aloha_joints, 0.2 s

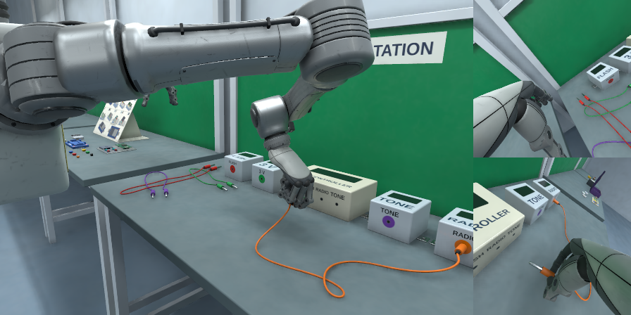R joints 87 57 -97 96 -99 87 -30, 583 -250 60, 5 21 -98, -1 -98 -21, 0, tips 18 41 121, 19 63 122, 7 48 67, -11 47 60. L joints 35 74 -10 128 66 -92 48, 576 390 270, 0 0 -100, -100 0 0, 104, tips 9 10 133, 25 -112 135, 7 -113 135, -11 -113 131. Torso joints 670. Base. Camera -13 -731 376, 63 73 -25, 76 -65 0
[0.603, 1.287, -0.166, 2.226, 1.159, -1.603, 0.836, 1.00, 0.009, 0.010, 0.133, 0.025, -0.112, 0.135, 0.007, -0.113, 0.135, -0.011, -0.113, 0.131, 1.517, 0.990, -1.686, 1.683, -1.736, 1.524, -0.526, 0.00, 0.018, 0.041, 0.121, 0.019, 0.063, 0.122, 0.007, 0.048, 0.067, -0.011, 0.047, 0.060, 0.670, 0.000, 0.000, 0.000]

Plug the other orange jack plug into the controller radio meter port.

[0.604, 1.287, -0.167, 2.225, 1.158, -1.603, 0.836, 1.00, 0.009, 0.010, 0.133, 0.025, -0.112, 0.135, 0.007, -0.113, 0.135, -0.011, -0.113, 0.131, 1.494, 0.947, -1.682, 1.583, -1.743, 1.500, -0.570, 0.00, 0.022, 0.075, 0.101, 0.026, 0.030, 0.099, 0.007, 0.048, 0.067, -0.011, 0.046, 0.060, 0.670, 0.000, 0.000, 0.000]
